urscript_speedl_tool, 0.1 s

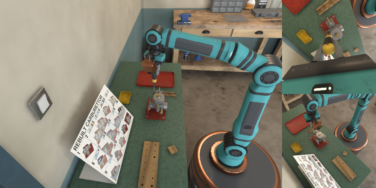R 53 584 846, 0 100 0, 89 0 -45, 31. Camera 871, -3 66 75, 100 4 0

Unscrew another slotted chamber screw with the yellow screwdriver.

speedl(in_tool([0.006, 0.003, 0.000, 0.00, 0.01, -1.67]), a=5)
rq_move(205)
